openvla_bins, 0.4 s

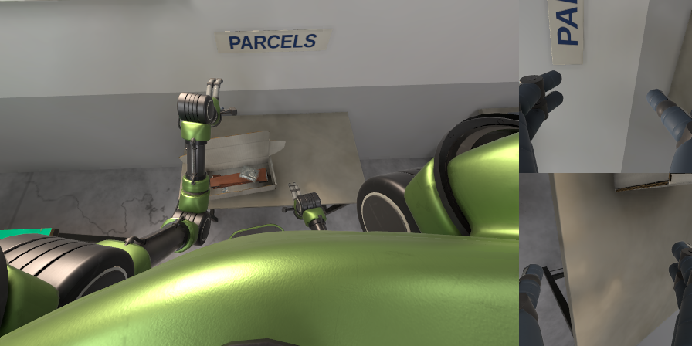R 171 130 944, -9 -23 97, -13 -96 -24, 126, tips 0 -75 145, 12 74 147, -12 74 147. L -148 -282 699, 8 -72 69, -1 69 73, 87, tips 0 52 146, 12 -52 147, -12 -52 147. Base. Head -12 69. Camera 1814, 0 -36 -93

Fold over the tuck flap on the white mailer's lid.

128 129 127 128 128 128 255 128 128 128 128 128 128 128 128 128 127 130 126 128 128 128 178 128 128 128 128 128 128 128 128 128 87 158 124 128 128
